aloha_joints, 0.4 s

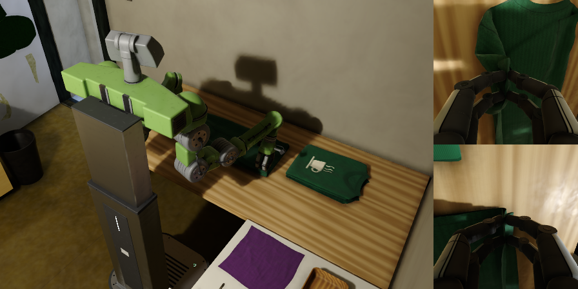R joints 15 -1 70 30 111 153 -80, 475 -319 48, -27 -1 -96, -96 0 27, 0, tips 18 -8 143, 18 7 143, -18 8 143, -18 -8 143. L joints -4 -27 79 75 115 153 -62, 477 171 149, 21 0 -98, 98 -3 21, 0, tips 19 9 144, 18 -7 142, -18 -8 143, -18 7 143. Torso joints 661. Base. Camera -759 -900 1305, 63 44 -64, 57 -82 0
[-0.076, -0.474, 1.379, 1.307, 2.001, 2.669, -1.086, 0.00, 0.019, 0.009, 0.144, 0.018, -0.007, 0.142, -0.018, -0.008, 0.143, -0.018, 0.007, 0.143, 0.255, -0.009, 1.229, 0.524, 1.942, 2.667, -1.400, 0.00, 0.018, -0.008, 0.143, 0.018, 0.007, 0.143, -0.018, 0.008, 0.143, -0.018, -0.008, 0.143, 0.661, 0.000, 0.000, 0.000]

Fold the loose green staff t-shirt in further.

[-0.060, -0.154, 1.279, 0.989, 2.078, 2.585, -1.264, 0.00, 0.018, -0.019, 0.125, 0.018, 0.030, 0.115, -0.018, 0.030, 0.115, -0.018, -0.031, 0.114, 0.238, 0.172, 1.128, 0.368, 1.899, 2.693, -1.407, 0.00, 0.018, 0.019, 0.125, 0.018, -0.031, 0.115, -0.018, -0.031, 0.115, -0.018, 0.030, 0.115, 0.661, 0.000, 0.000, 0.000]
